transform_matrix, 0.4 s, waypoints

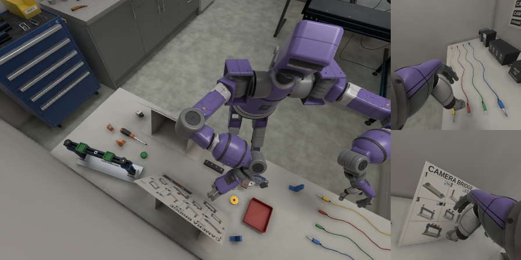R 484 -267 214, 10 -20 -98, 42 -88 22, 59, tips 15 10 124, 24 84 125, 7 84 125, -10 40 66. L 516 280 223, 31 -10 -95, -30 -95 0, 54, tips 15 -12 124, 24 -81 125, 6 -81 125, -10 -40 66. Base. Camera 680 -377 1063, -52 1 -85, 0 100 1
right matrix: 0.901 0.423 0.097 0.484 0.434 -0.879 -0.198 -0.267 0.001 0.220 -0.975 0.214; gripper: 0.059; thumb: 0.015 0.010 0.124; index: 0.024 0.084 0.125; middle: 0.007 0.084 0.125; ring: -0.010 0.040 0.066
left matrix: 0.902 -0.303 0.309 0.516 -0.285 -0.953 -0.102 0.280 0.325 0.004 -0.946 0.223; gripper: 0.054; thumb: 0.015 -0.012 0.124; index: 0.024 -0.081 0.125; middle: 0.006 -0.081 0.125; ring: -0.010 -0.040 0.066
base: 0.000 0.000 0.000

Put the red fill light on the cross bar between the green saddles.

right matrix: 0.996 -0.047 0.076 0.462 -0.034 -0.985 -0.170 -0.258 0.083 0.167 -0.983 0.200; thumb: 0.015 0.009 0.124
